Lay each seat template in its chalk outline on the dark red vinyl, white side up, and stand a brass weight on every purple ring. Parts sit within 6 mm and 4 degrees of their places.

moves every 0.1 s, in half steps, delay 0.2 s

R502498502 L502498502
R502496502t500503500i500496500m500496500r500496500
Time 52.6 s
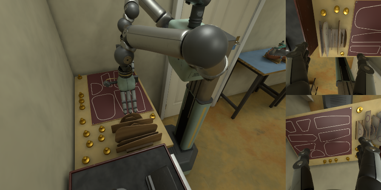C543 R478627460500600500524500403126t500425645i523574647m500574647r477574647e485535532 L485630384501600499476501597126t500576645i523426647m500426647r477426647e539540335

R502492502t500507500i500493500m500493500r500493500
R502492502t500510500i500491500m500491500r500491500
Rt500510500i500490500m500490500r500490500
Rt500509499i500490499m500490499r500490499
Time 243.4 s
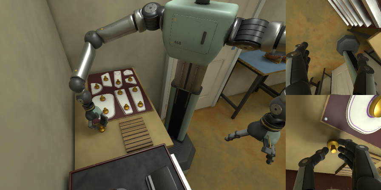C543 R437698393521598494564490576022t500479644i523519646m500518647r477519646e434590460 L609640328501600501414500551126t500576645i523426647m500426647r477426647e676548349

Rt500504500i500496500m500495500r500496500
R500498502i500496500m500495500r500496500
Rt500504501i500496501m500500499r500496501
Rt500504500i500496500r500496500
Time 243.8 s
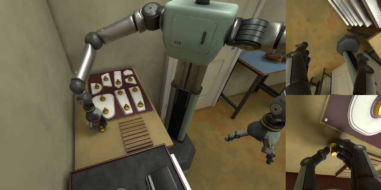C543 R437699394521598494564490576013t500483644i523514646m500514647r477514646e434590460 L609640328501600501414500551126t500576645i523426647m500426647r477426647e676548349

Rt500504500i500495500m500502500r500495500
Rt500499500i500495500r500494500
Ri500495500r500495500
Rt500501500i500500499r500499500
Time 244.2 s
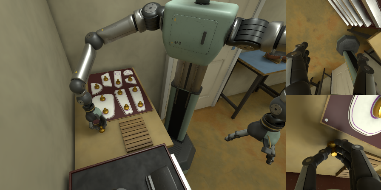C543 R437700393521598494564490576010t500486645i523509647m500514646r477509647e434590460 L609640328501600501414500551126t500576645i523426647m500426647r477426647e676548349

Rt500509497i500498498m500495498r500497498
Rt500516493i500495497m500492497r500494496
Rt500516493i500494498m500491497r500493497
Ri500495498m500491497
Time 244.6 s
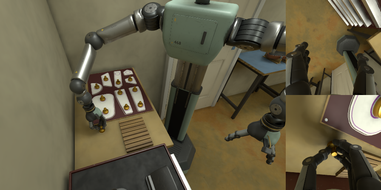C543 R437700393521598494564490576008t500488644i523506645m500514646r477506646e434590460 L609640328501600501414500551126t500576645i523426647m500426647r477426647e676548349

R502496502i500497499m500489496
R502494502i500498499r500494497
R500486502t500509496i500499500r500495498
R500476502t500508496i500501500m500490496
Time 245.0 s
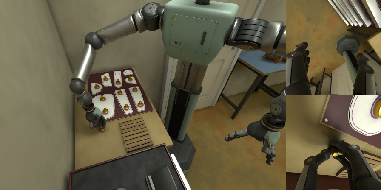C543 R437700393521598494564490576005t500492643i523500643m500514647r477504645e434590460 L609640328501600501414500551126t500576645i523426647m500426647r477426647e676548349

R501460514t500508497i500501501
R502442538r500496498
R501438570500496500500t500510495i500499500m500489496r500495498
R504452600500492500500t500512494i500498499m500488496
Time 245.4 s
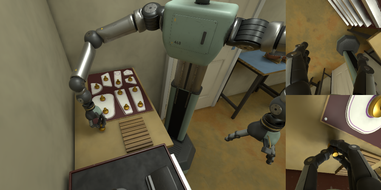C543 R437693395521598494564491576005t500491644i523501644m500514646r477504645e432586466 L609640328501600501414500551126t500576645i523426647m500426647r477426647e676548349

R505466618500490500500t500514493i500497499m500487495r500494497
R506474624502488500500
R504480624502486500500m500486494r500493497
R503484620502486500500
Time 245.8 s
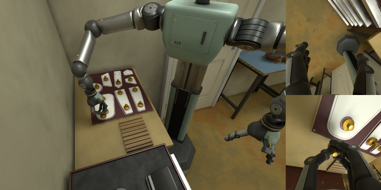C543 R438684417521598496560491580004t500492643i523499643m500514647r477504645e431577488 L609640328501600501414500551126t500576645i523426647m500426647r477426647e676548349

R504486622500488500500
R506490626500488500500
R506492624502486500500
R506494624502486500500
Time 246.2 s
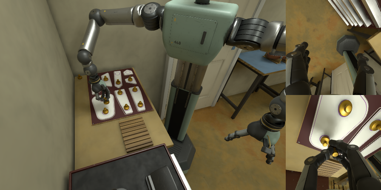C543 R438681444520598498552491585004t500492643i523498643m500513646r477503645e436567508 L609640328501600501414500551126t500576645i523426647m500426647r477426647e675548349

R506494624500486500500
R506496624500486502500e540452560
R504498622500486502500
R504500624500488502500
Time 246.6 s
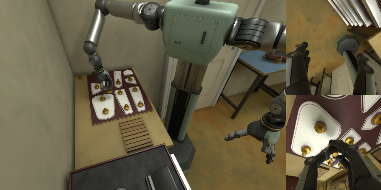C543 R439680471520598501542490590004t500492643i523498643m500513646r477503645e444556522 L609640328501600501414500551126t500576645i523426647m500426647r477426647e675548349

R506502626502488502500
R506504624502486502500
R506506622500486500500e531468525
R504508622500488500500
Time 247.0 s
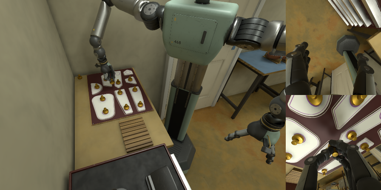C543 R440680498519598504533490594004t500492643i523498643m500513646r477503645e452546530 L609640328501600501414500551126t500576645i523426647m500426647r477426647e675548349

R504512624500488502500
R506516622502488502500i500499500m500485494r500494498
R505522618502490502500e502504504
R505532612500490502500e496520502
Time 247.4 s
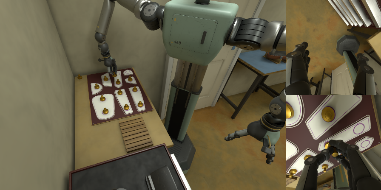C543 R441683525518598506524490597004t500492643i523498643m500513646r477503645e455542533 L609640328501600501414500551126t500576645i523426647m500426647r477426647e675548349

R504540584
R502542546
R501532514
hold
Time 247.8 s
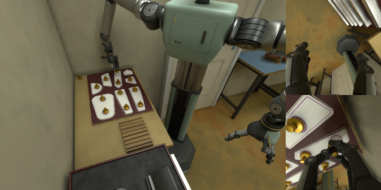C543 R442691546517598507518490598004t500492643i523497643m500513646r477503646e453548532 L609640328501600501414500551126t500576645i523426647m500426647r477426647e675548349

R502500500
hold
hold
hold
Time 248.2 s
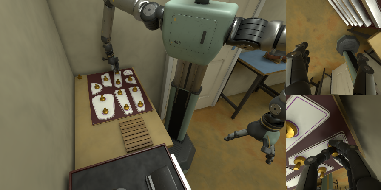C543 R441694546517598507518490598004t500492643i523497643m500513646r477503645e452550531 L609640328501600501414500551126t500576645i523426647m500426647r477426647e675548349

hold
R504498502
hold
hold
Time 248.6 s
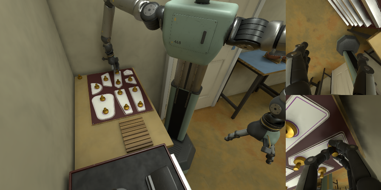C543 R442694547517598507518490598004t500492643i523497643m500513646r477503645e452550531 L609640328501600501414500551126t500576645i523426647m500426647r477426647e675548349

hold
R502504502t500507497m500492497r500497499
R500510502t500499500m500499500r500499500
R500510500i500501500m500501500r500501500e487506485
R500504500
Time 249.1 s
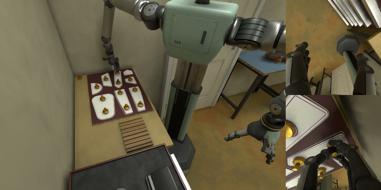C543 R442695547517598507518490598005t500491644i523497643m500514647r477504646e451551530 L609640328501600501414500551126t500576645i523426647m500426647r477426647e675548349

Rt500500499i500502500m500501499r500501499
R502500502t500499500i500502500r500502500
Rt500495500i500506501m500505500r500506500
R502496502t500489501i500516503m500509500r500515501
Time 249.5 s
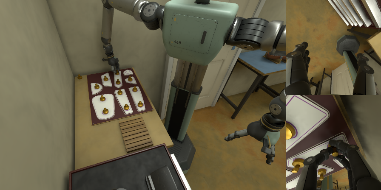C543 R441696547517598507518490598009t500490644i523499643m500516646r477505645e449552529 L609640328501600501414500551126t500576645i523426647m500426647r477426647e675548349

R502472500t500485501i500519503m500513500r500519501
R494448499500500502500t500490501i500517503m500507500r500515501
R459446492501502506500i500511501m500502500r500506500
R418460482503506512500m500498500r500501500
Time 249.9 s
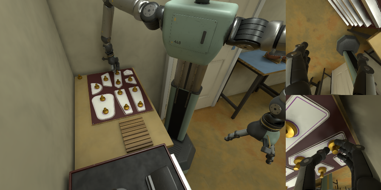C543 R441690546516598507518490598032t500477645i523516646m500527647r477522646e452547531 L609640328501600501414500551126t500576645i523426647m500426647r477426647e675548349

R391478476504510518500i500503500m500497500
R383490475504512520500m500497500
R381496473506512522500m500497500
R383498473508512521500e481534486
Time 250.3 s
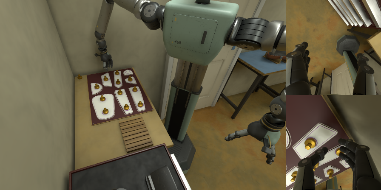C543 R419685542505599509526490596031t500476645i523522646m500524647r477523646e452545530 L609640328501600501414500551126t500576645i523426647m500426647r477426647e675548349

R383500473508514523500
R385502475506514524500
R385504473508512521500
R385508473510512521500
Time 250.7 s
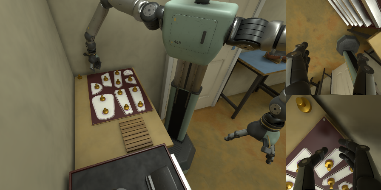C543 R393685536490598514537490592029t500476645i523522646m500522647r477523646e446553525 L609640328501600501414500551126t500576645i523426647m500426647r477426647e675548349

R389514472508512519500
R401522477508508517500
R434530484505504512500
R471532493
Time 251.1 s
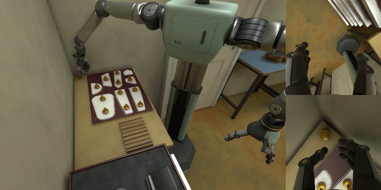C543 R368688530479595521546490588029t500476645i523522646m500522647r477523646e439566513 L609640328501600501414500551126t500576645i523426647m500426647r477426647e675548349

R494520501
hold
hold
R502496502
